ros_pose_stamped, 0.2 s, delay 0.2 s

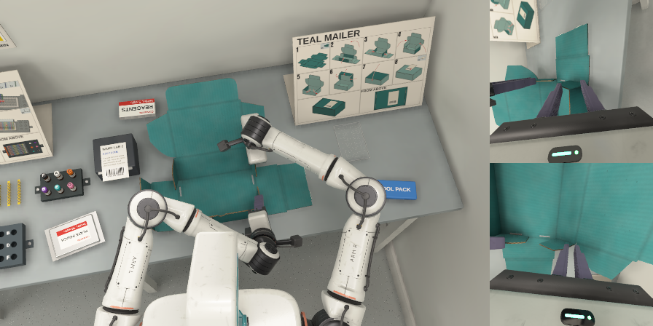R 584 -96 100, 26 3 -97, 96 12 26, 14. L 411 -115 64, 71 -5 -70, -70 -20 -69, 47. Base. Camera -2 -46 1427, 38 -2 -93, -6 -100 0
right_pose: {position: {x: 0.5839, y: -0.0955, z: 0.0997}, orientation: {x: 0.657, y: 0.743, z: 0.098, w: 0.088}}
right_gripper: {position: 0.0139}
left_pose: {position: {x: 0.4107, y: -0.1152, z: 0.0636}, orientation: {x: -0.710, y: 0.590, z: -0.312, w: 0.224}}
left_gripper: {position: 0.0468}
base: {forward: 0.0000, left: 0.0000, turn_left: 0.000}

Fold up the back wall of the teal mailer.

right_pose: {position: {x: 0.5390, y: -0.0997, z: 0.0906}, orientation: {x: 0.650, y: 0.739, z: 0.133, w: 0.117}}
right_gripper: {position: 0.0150}
left_pose: {position: {x: 0.4103, y: -0.1139, z: 0.0566}, orientation: {x: -0.713, y: 0.594, z: -0.302, w: 0.218}}
left_gripper: {position: 0.0456}
base: {forward: 0.0000, left: 0.0001, turn_left: 0.000}
